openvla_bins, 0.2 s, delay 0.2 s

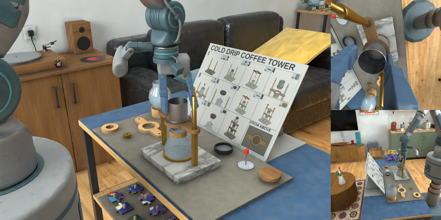R 7 -5 941, 3 92 39, -100 6 -7, 64. Base. Camera 542, -4 -92 -39

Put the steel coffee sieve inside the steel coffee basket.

134 108 120 127 118 124 181 128 128 128
